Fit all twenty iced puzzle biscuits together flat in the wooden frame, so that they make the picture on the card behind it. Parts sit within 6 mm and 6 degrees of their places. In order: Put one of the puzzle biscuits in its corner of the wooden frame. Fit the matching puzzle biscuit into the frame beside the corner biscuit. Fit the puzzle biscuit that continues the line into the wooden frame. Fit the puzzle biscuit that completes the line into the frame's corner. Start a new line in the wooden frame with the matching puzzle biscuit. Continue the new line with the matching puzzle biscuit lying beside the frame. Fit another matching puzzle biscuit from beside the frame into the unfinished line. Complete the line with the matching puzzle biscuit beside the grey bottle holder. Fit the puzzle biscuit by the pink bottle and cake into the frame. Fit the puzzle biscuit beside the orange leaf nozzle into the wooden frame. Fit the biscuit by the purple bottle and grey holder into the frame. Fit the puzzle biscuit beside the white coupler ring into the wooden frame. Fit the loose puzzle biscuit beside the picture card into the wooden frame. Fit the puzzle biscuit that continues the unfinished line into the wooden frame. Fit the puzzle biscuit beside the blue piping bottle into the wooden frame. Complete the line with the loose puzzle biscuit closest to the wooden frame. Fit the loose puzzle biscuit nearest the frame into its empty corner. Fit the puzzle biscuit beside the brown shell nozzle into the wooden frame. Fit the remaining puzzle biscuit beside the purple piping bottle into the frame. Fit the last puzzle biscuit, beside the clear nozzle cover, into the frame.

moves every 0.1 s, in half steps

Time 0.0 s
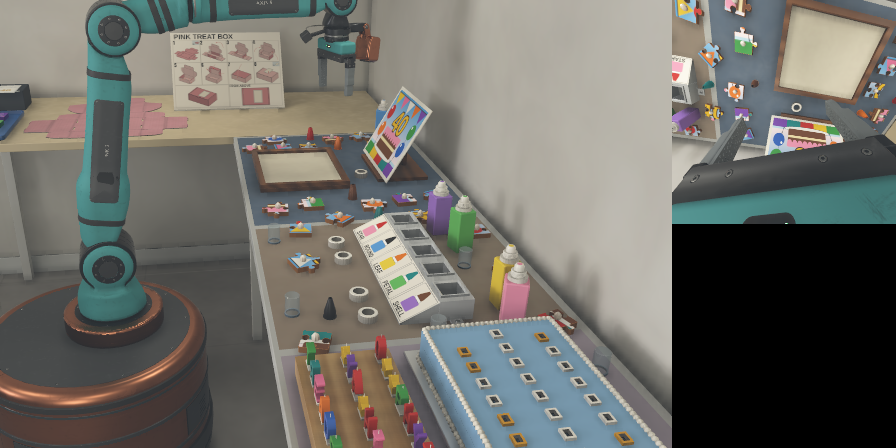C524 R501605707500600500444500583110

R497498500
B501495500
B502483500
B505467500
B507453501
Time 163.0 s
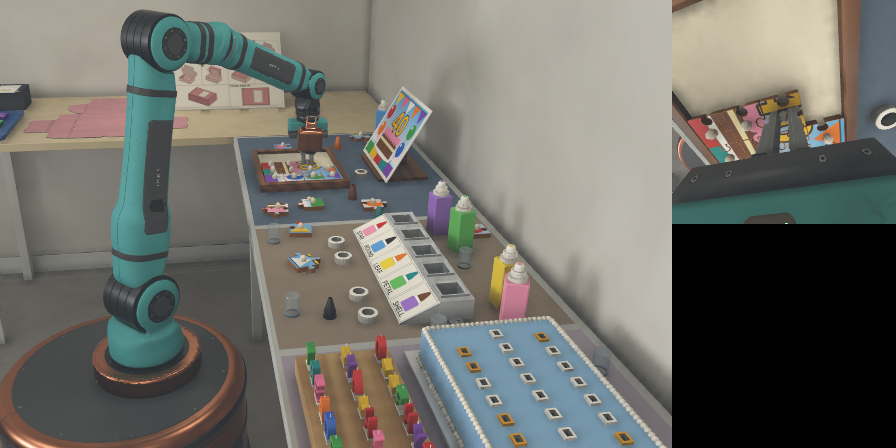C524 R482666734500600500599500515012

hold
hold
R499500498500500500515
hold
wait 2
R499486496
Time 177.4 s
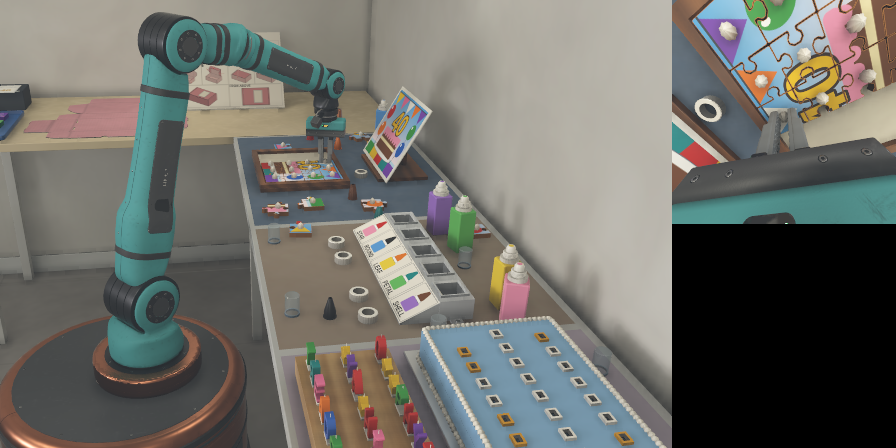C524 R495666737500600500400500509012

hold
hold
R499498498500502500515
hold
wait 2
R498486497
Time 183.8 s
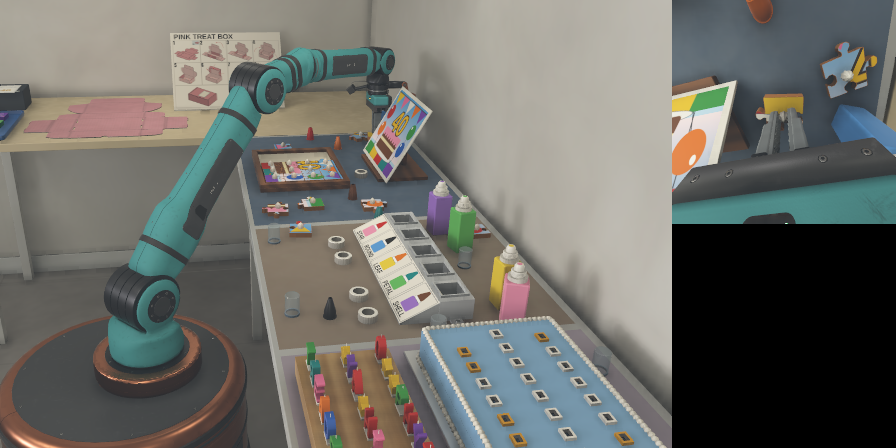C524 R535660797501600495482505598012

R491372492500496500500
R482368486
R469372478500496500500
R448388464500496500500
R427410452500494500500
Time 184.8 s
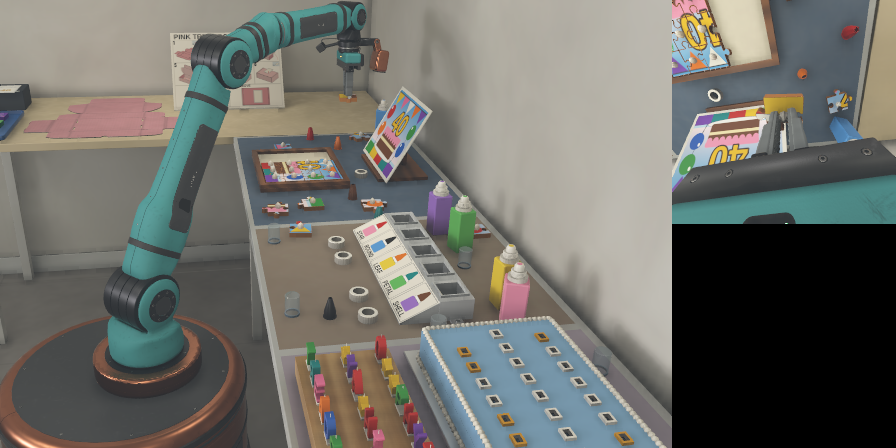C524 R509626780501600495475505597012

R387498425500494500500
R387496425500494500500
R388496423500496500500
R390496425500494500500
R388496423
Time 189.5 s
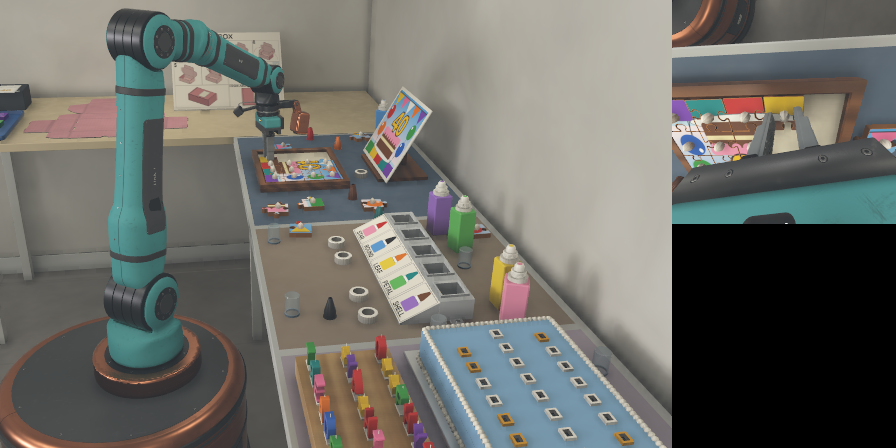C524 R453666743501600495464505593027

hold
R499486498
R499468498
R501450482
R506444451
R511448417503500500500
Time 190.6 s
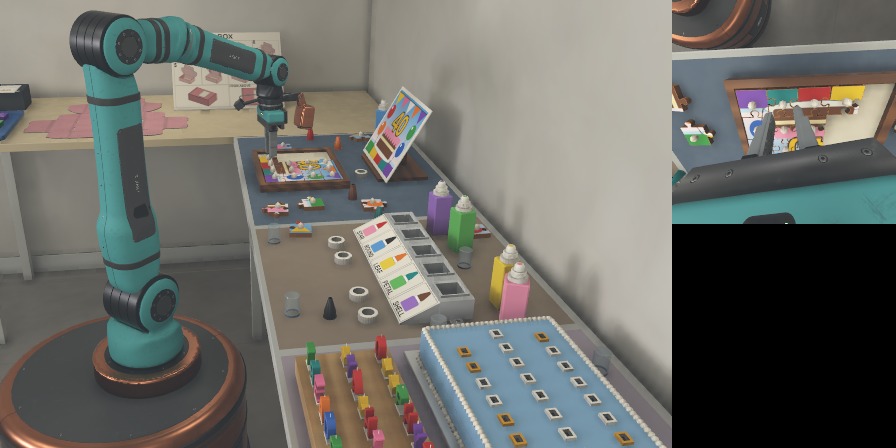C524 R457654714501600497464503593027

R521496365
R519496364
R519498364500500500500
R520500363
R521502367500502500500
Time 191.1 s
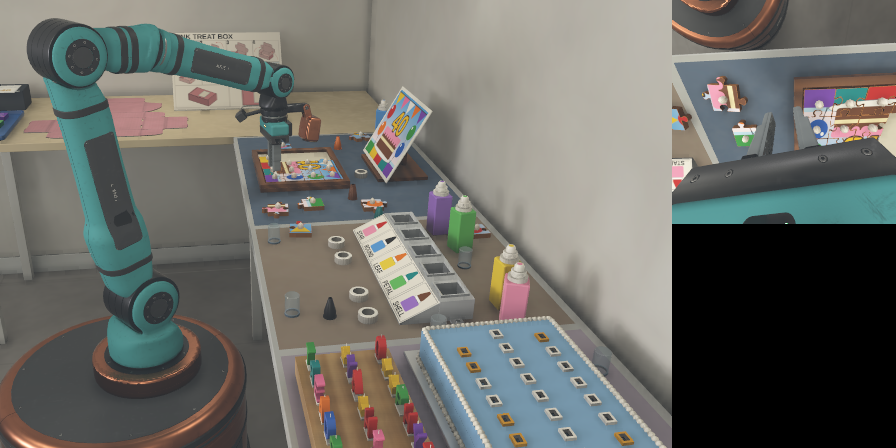C524 R462654685500600499464501593027

R520504373
R517508388500500500500
R514512405
R510518430500500500500
R506526458
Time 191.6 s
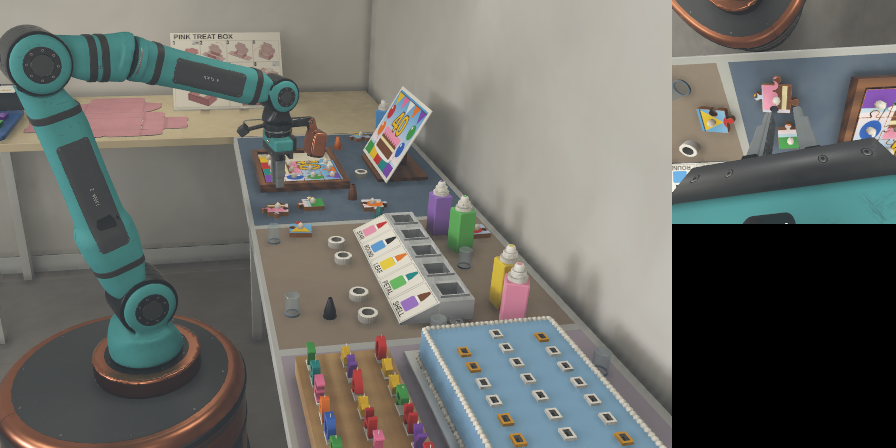C524 R466656662499600500465500594027

R501524482
R499516496499500498500
hold
hold
R499498498
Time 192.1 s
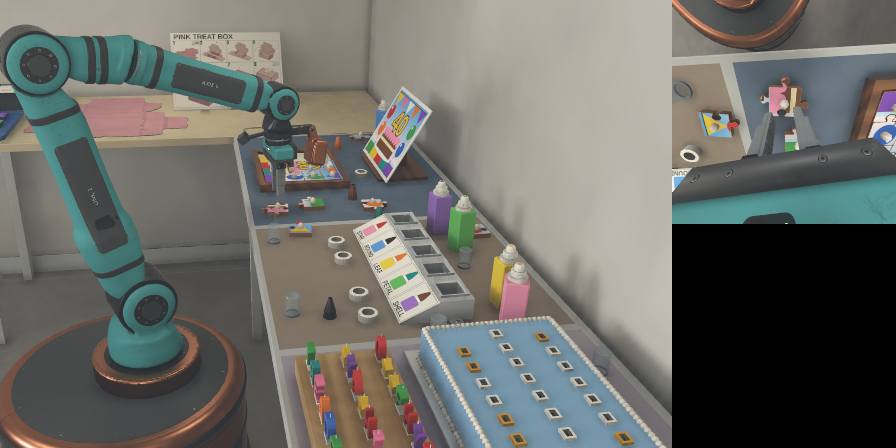C524 R466660659500600500465500594027

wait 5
R498498501
hold
hold
hold
R497508500
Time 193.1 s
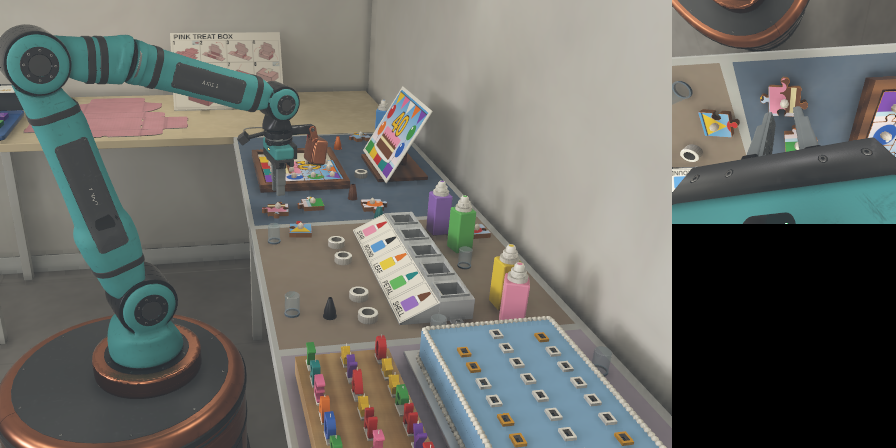C524 R466660660500600500465500594027

R496518501
R496530501
R496534501
R497534500
R497532500
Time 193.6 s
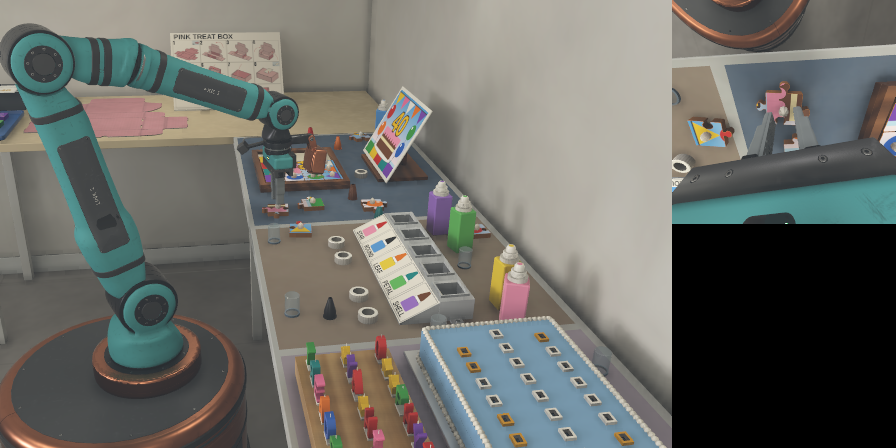C524 R466666660500600500465500594027

R499524498
R500516500
R499508498
hold
hold
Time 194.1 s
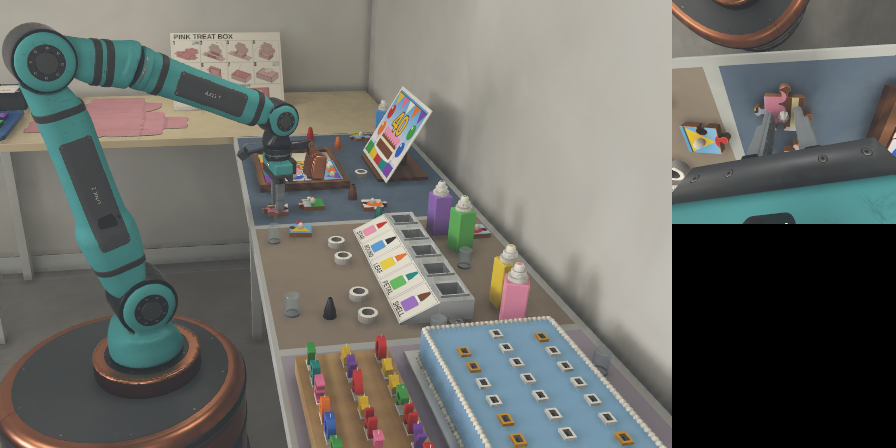C524 R466670660500600500465500594027

R498500501500500500483
hold
hold
R499498498
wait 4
R499480498
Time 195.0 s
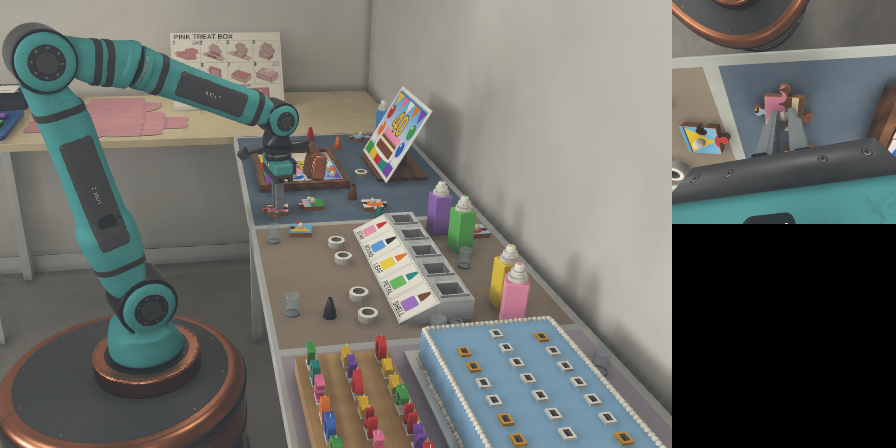C524 R466670660500600500465500594012

R498458501
R499430506502496499500
R499416516500490500500
R498424541500476500500
R498444568500464500500
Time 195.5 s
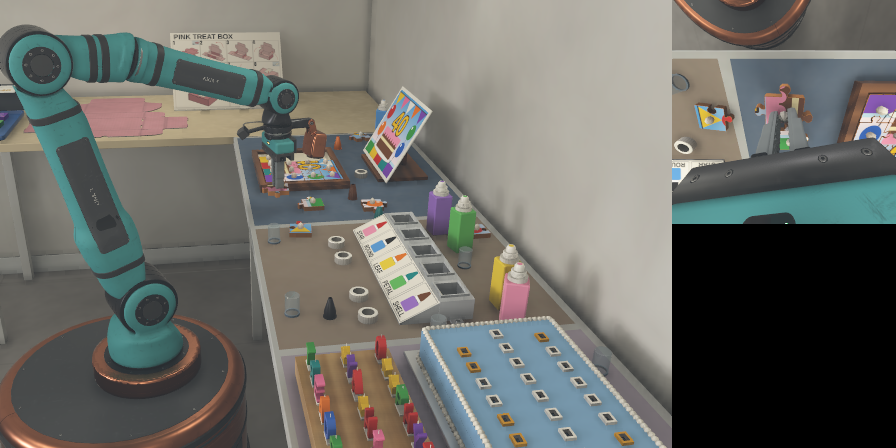C524 R466655664500600500457500590012

R499468586500456500500
R498480591500454500500
R498488588500454500500
R497490587500452500500
R499494583501452502500
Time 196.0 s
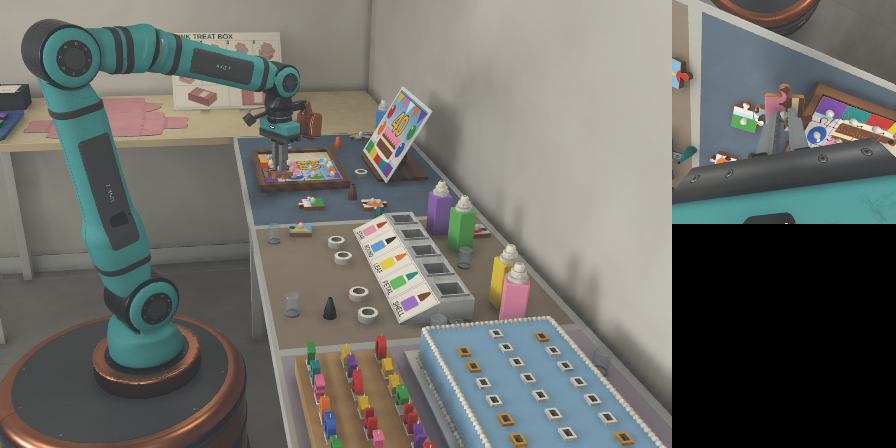C524 R466652683500600499428501570012

R498496581501452502500
R500498580501454502500
R498498578502454499500
R498498578502454499500
R499496576501454502500
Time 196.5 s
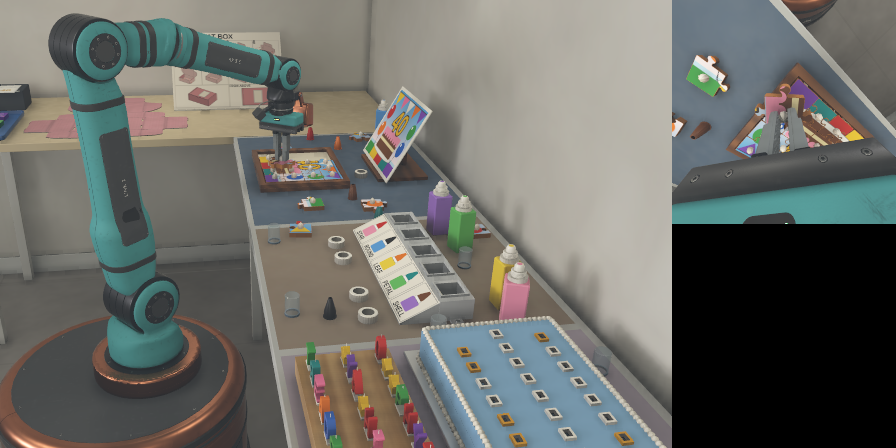C524 R466652701501600499408501540012

R499498576501454502500
R500498577501454502500
R498500578502454499500
R498500578500452500500
R500502580500452500500
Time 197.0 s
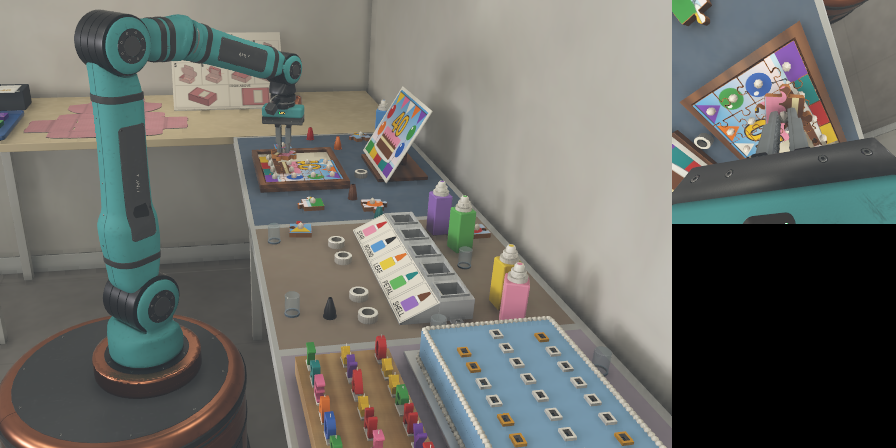C524 R466652718500600499400500505012

R500502580500454500500
R499504583501454502500
R498506584501454502500
R500510584503456500500
R500516580502460499500
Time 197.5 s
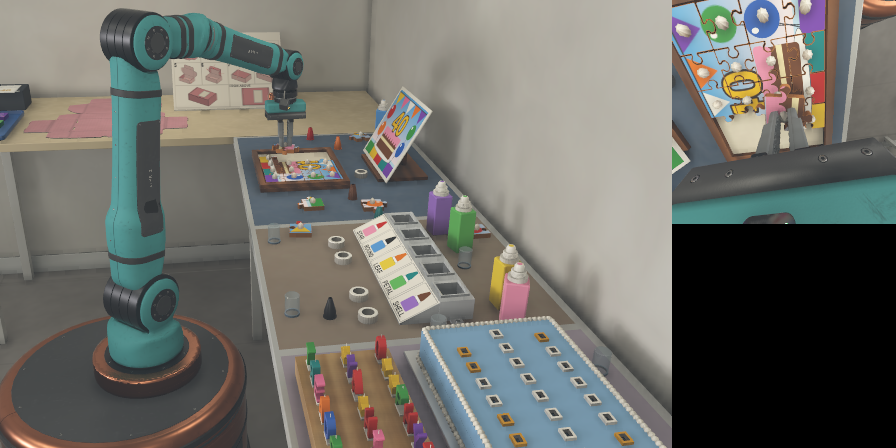C524 R466654737500600499404500471012

R499526566502466499500
R499534548500472500500
R497538527500482500500
R500534510
R498522501
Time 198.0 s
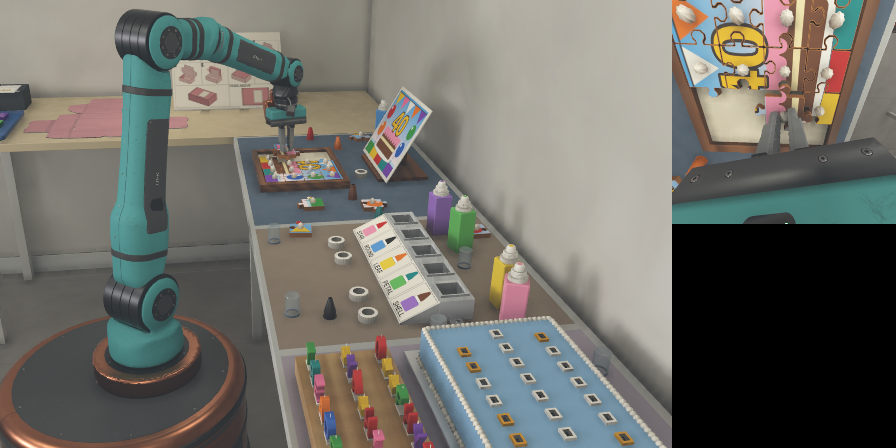C524 R466661746501600499410500456012

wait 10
R500496497
hold
hold
R500498497
R499500496
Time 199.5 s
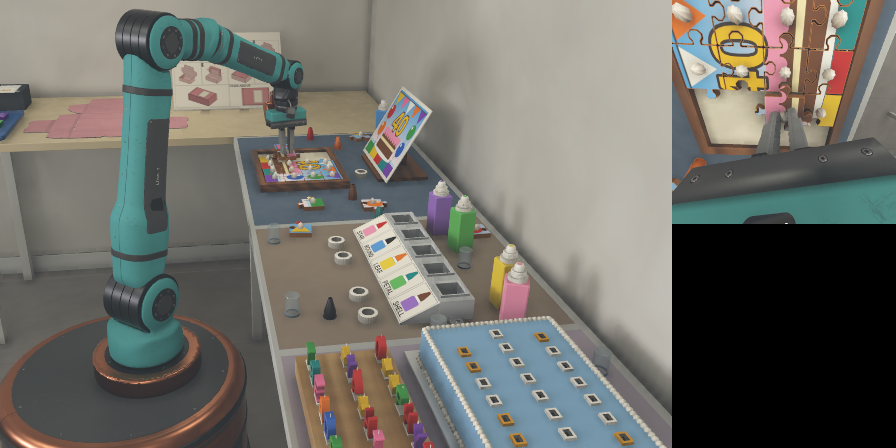C524 R466662745501600499410500456012

R499504496
R499506498501500502500
R499508498
R499510498
R499510498
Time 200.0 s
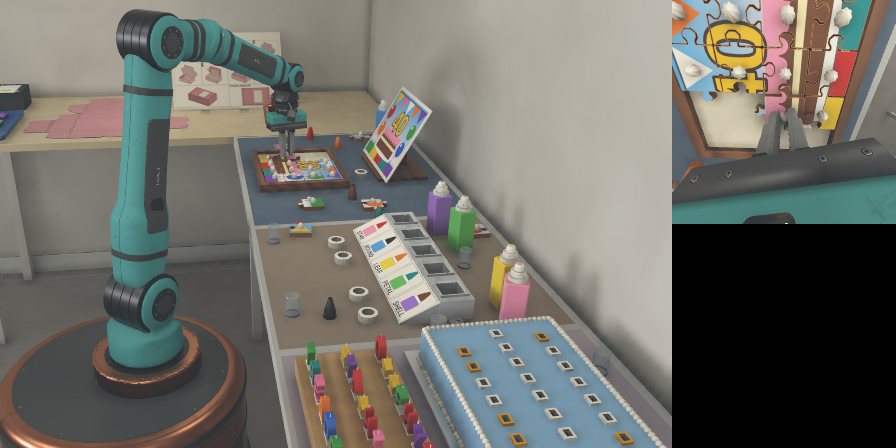C524 R466664745500600500410500456012

R499508498
R499506498
R498504497
R498502497
hold
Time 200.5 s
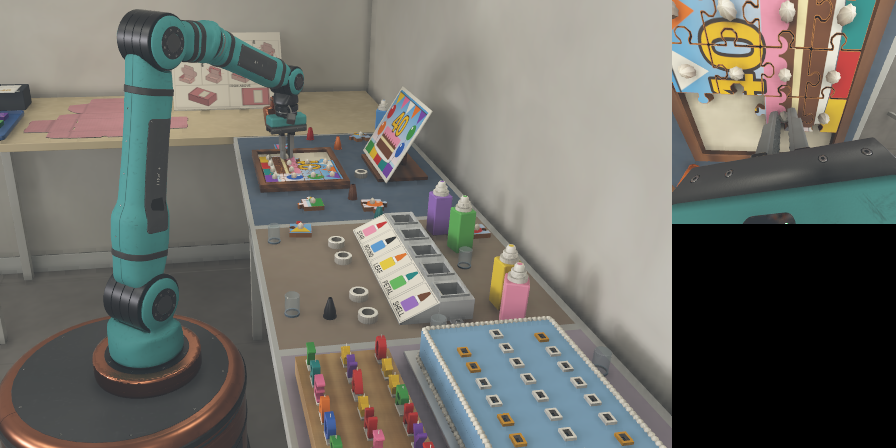C524 R466666745500600500410500456012

R500498497
hold
hold
R499498498500500500515
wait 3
R499488498
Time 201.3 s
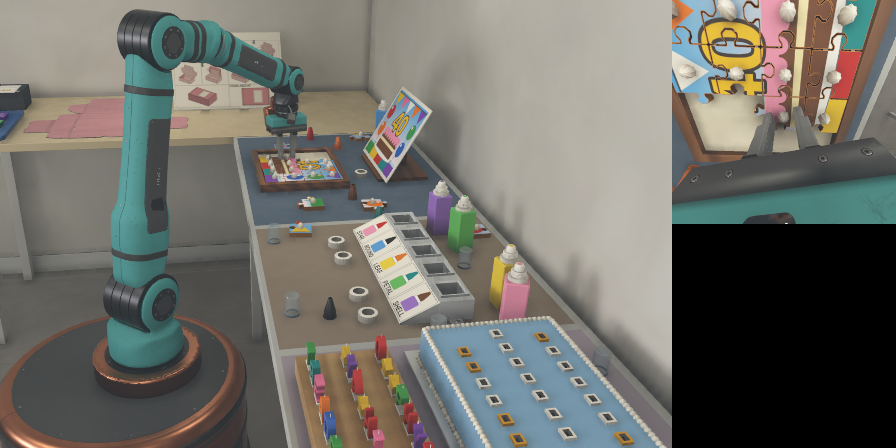C524 R466666745500600500410500456027

R499470498
R509452508499496498500
R524440529499488498500
R547444557499478496500
R565458581499470496500
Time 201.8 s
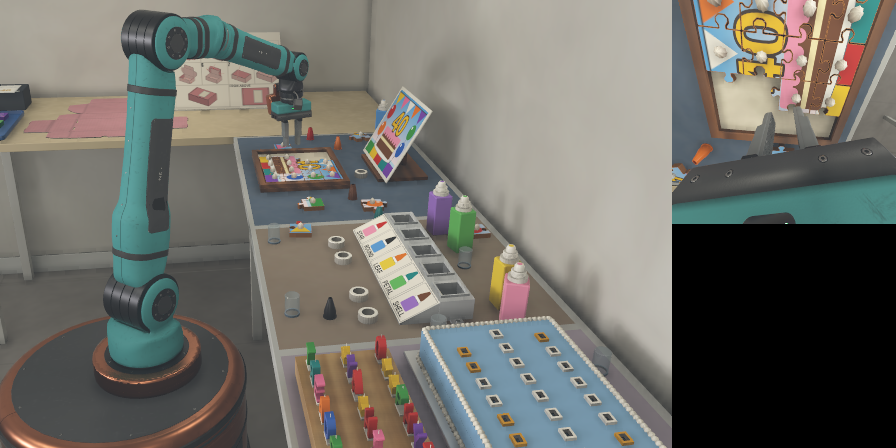C524 R471656752501600499414501449027

R576472593498466497500
R582482601498462497500
R584488602498460494500
R584492602500460493500
R582494601500458493500
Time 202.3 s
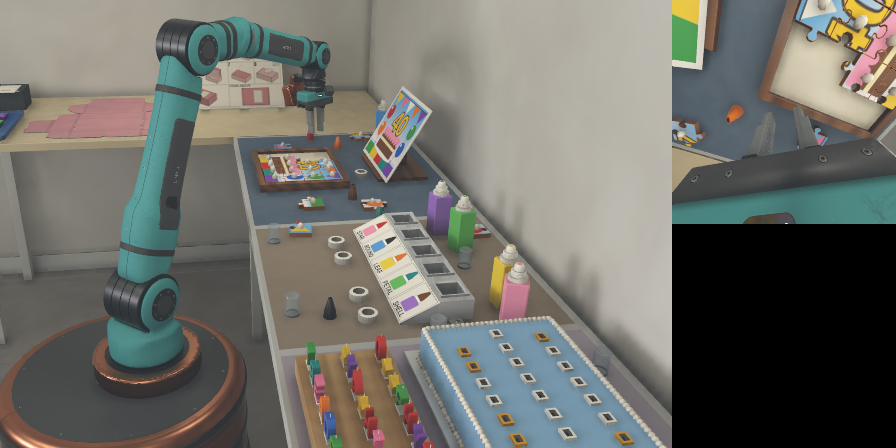C524 R489653774505600498432502426027

R584494602500458493500
R584496602500458493500
R584498602500458493500
R584500602501458494500
R583500605501460494500
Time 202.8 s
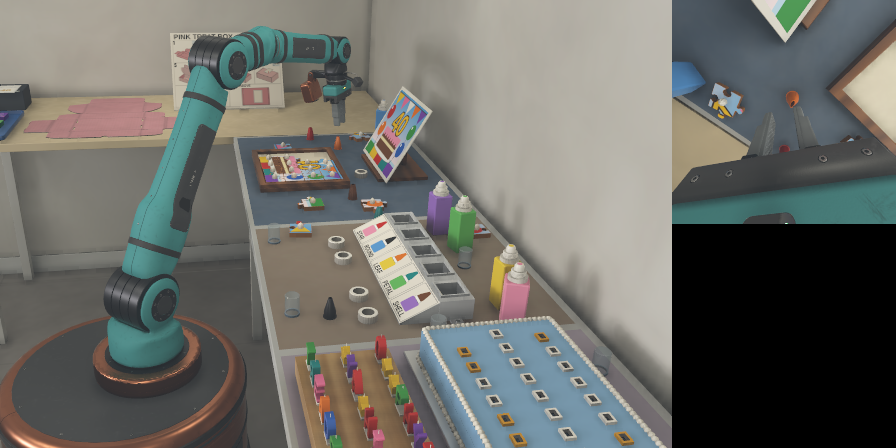C524 R507653797509600500459504409027

R581502602501464494500
R576502596502466493500
R568506582502472496500
R557508570502476496500
R541516549502484496500
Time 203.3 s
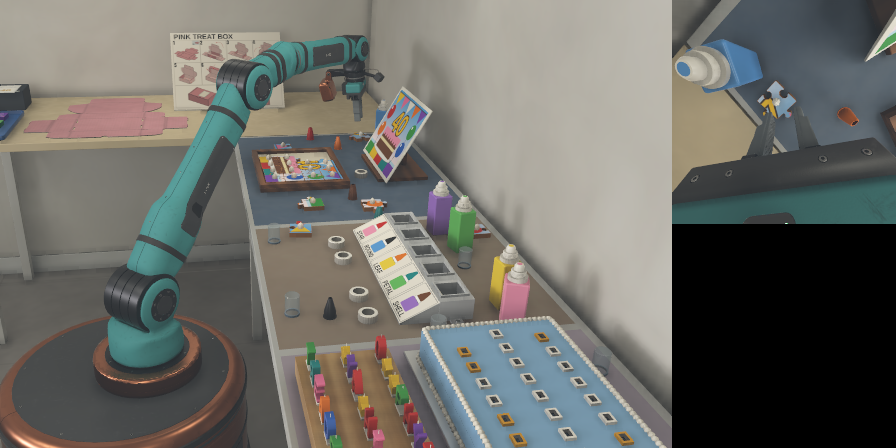C524 R523655816512599503481505402027

R523524528
R509522508
hold
R499504498500500500500
hold
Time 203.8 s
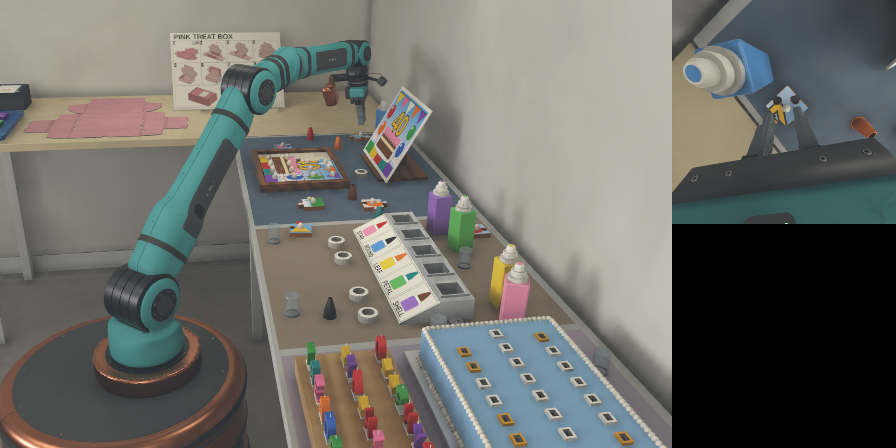C524 R525659819513599504484506402027

hold
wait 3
R498506497
R498516497
R498528497
R499532498
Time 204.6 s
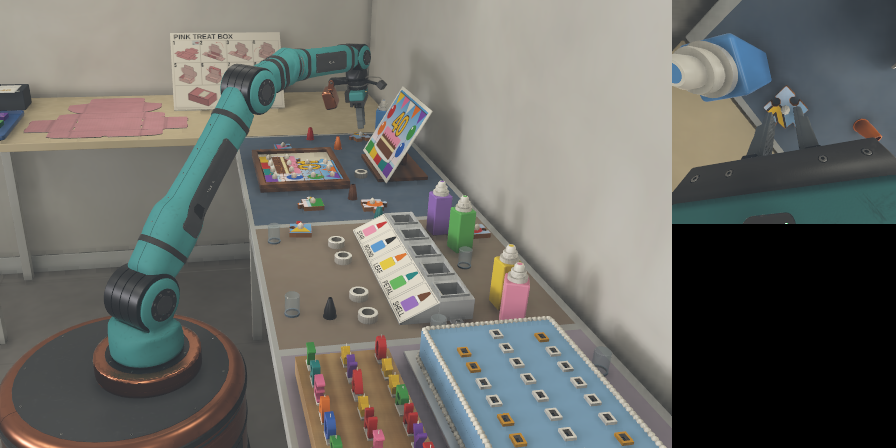C524 R525663819513599504484506402027

R499532498
R499530498
R499520498
R499514498
hold
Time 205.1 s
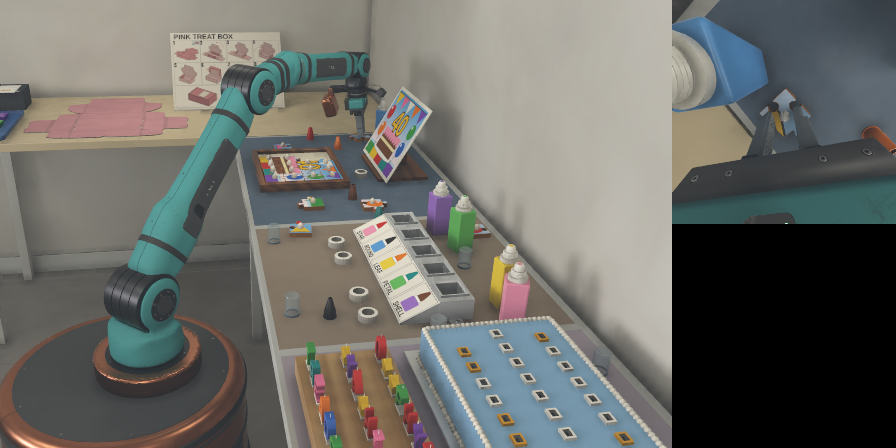C524 R525669819513599504484506402027

R499502498
hold
R499498498500500500483
hold
hold
hold
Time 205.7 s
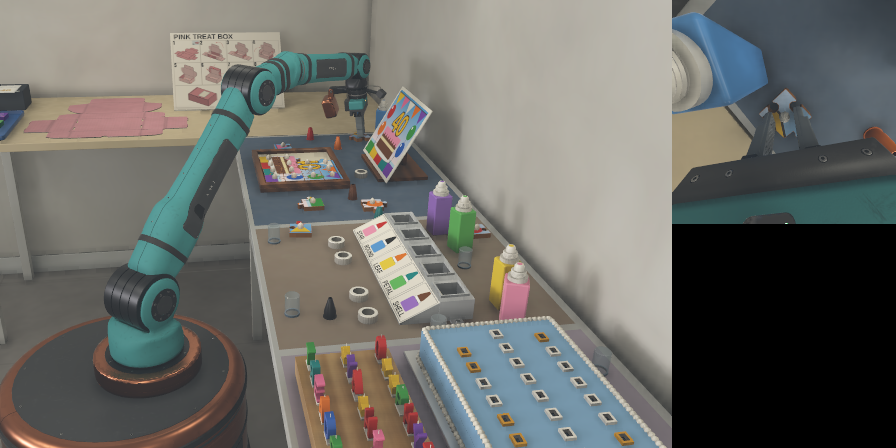C524 R525669819513599504484506401027

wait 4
R498496497500500500497
hold
hold
hold
R500476497
R500454497
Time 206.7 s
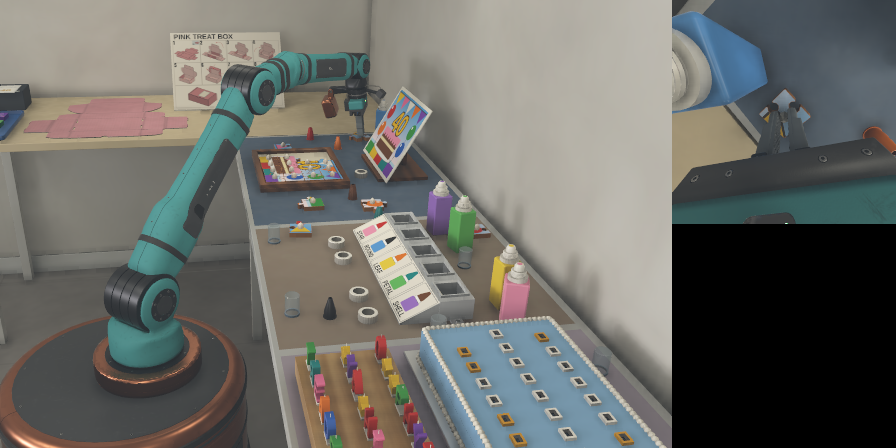C524 R525669819513599503484506401012

R499430496502504499500
R494422492502512499500
R487434480500526500500
R482452469500538500500
R477470459500546500500
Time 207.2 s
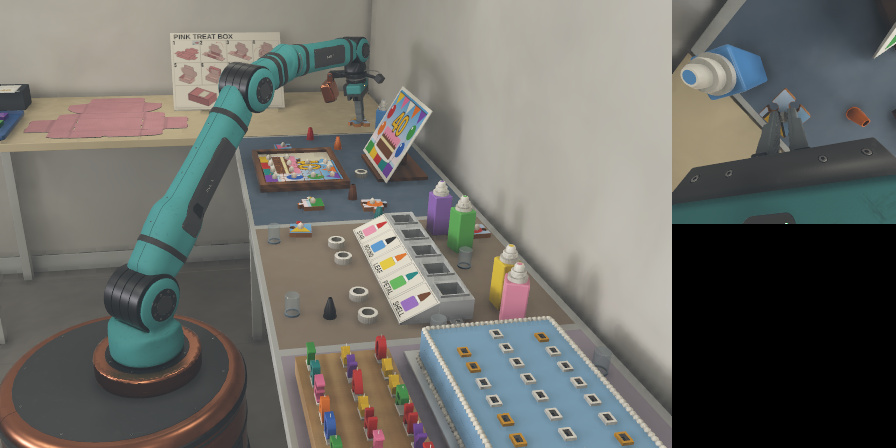C524 R523656816513599502471506404012

R475478456500548500500
R474484455500548500500
R473488457500546500500
R473490457500546500500
R473490457500548500500
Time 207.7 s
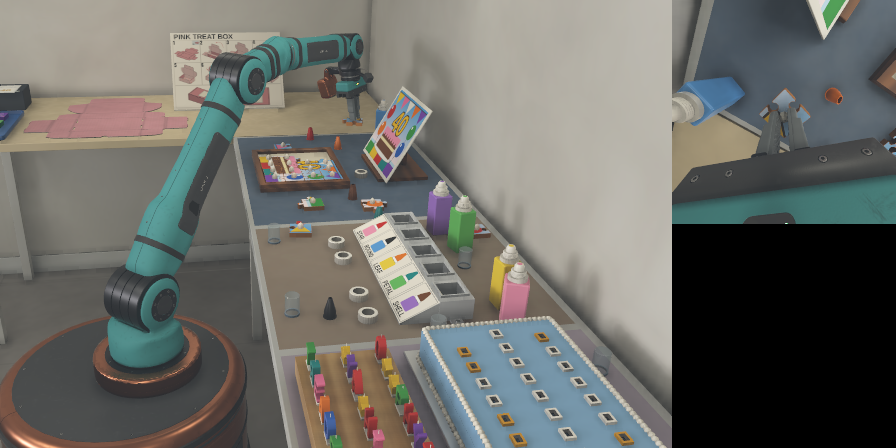C524 R518653807513599497440506421012

R475490459500548500500
R475492459500548500500
R476494461500546500500
R476494461500548500500
R477494462500548500500
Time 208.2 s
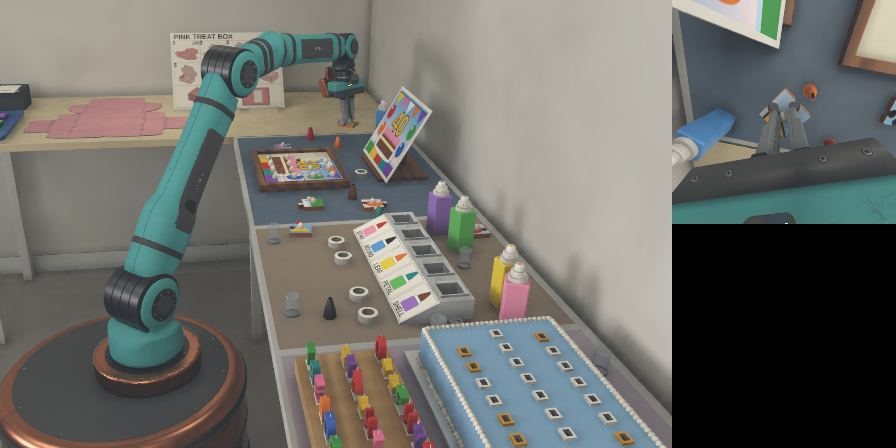C524 R513652799511599493415506448012

R477492462500548500500
R477496462500548500500
R477494462500546500500
R477494462501546502500
R475496463501548502500
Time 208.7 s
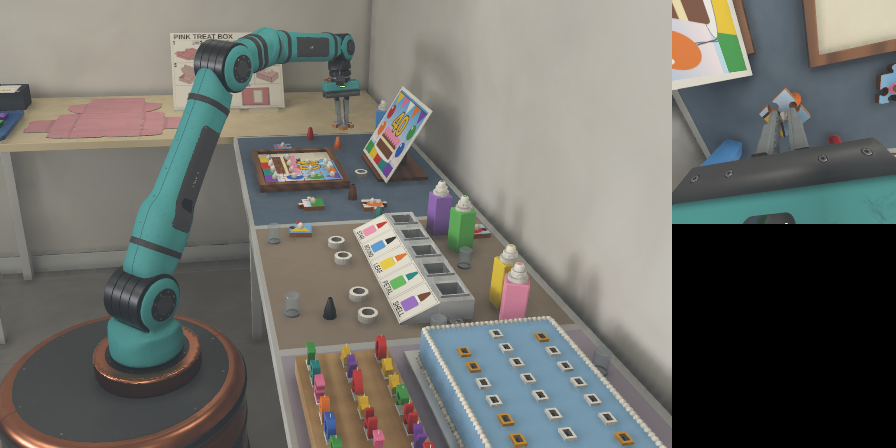C524 R508651791508599489402506481012

R475496463500548500500
R475496463500548500500
R478496464500548500500
R478496464500548500500
R478496464500548500500
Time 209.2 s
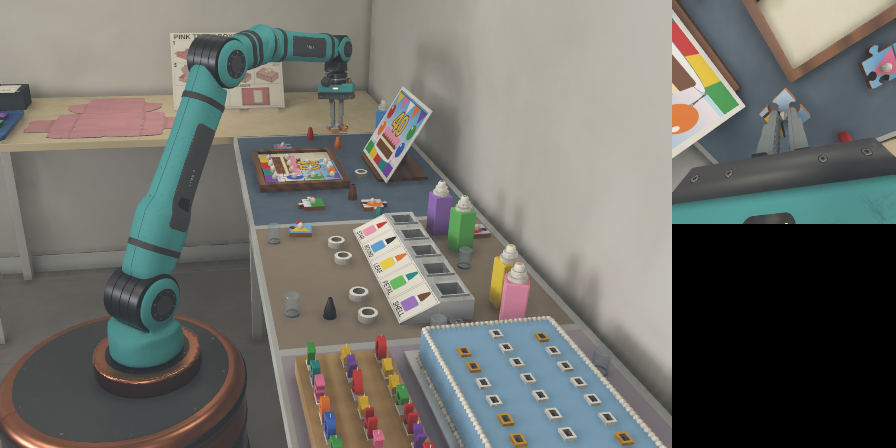C524 R503652784503599487402506518012

R477496465500546500500
R477498465500546500500
R477496465500548500500
R477496465500548500500
R477496465500548500500
